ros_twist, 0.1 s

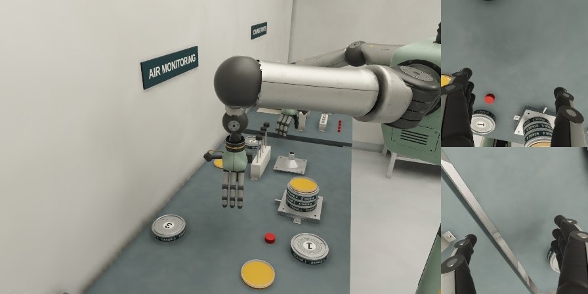R 678 -341 79, 0 1 -100, 1 100 1, 124, tips 0 -72 145, 23 70 147, 0 70 147, -23 70 147. L 462 319 129, -1 0 -100, 59 -81 0, 126, tips 0 76 145, 23 -74 147, 0 -74 147, -23 -74 147. Base. Camera -90 949 681, 63 -65 -43, -72 -70 -1

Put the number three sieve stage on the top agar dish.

right_twist: {linear: {x: 0.000, y: 0.000, z: 0.000}, angular: {x: 0.00, y: 0.00, z: 0.00}}
right_gripper: {position: 0.124}
right_thumb: {thumb_x: 0.000, thumb_y: 0.000, thumb_z: 0.000}
right_index: {index_x: 0.000, index_y: 0.000, index_z: 0.000}
right_middle: {middle_x: 0.000, middle_y: 0.000, middle_z: 0.000}
right_ring: {ring_x: 0.000, ring_y: 0.000, ring_z: 0.000}
left_twist: {linear: {x: 0.115, y: 0.188, z: -0.066}, angular: {x: 0.02, y: -0.01, z: 0.37}}
left_gripper: {position: 0.126}
left_thumb: {thumb_x: 0.000, thumb_y: 0.000, thumb_z: 0.000}
left_index: {index_x: 0.000, index_y: 0.000, index_z: 0.000}
left_middle: {middle_x: 0.000, middle_y: 0.000, middle_z: 0.000}
left_ring: {ring_x: 0.000, ring_y: 0.000, ring_z: 0.000}
cmd_vel: {linear: {x: 0.000, y: 0.000}, angular: {z: 0.00}}
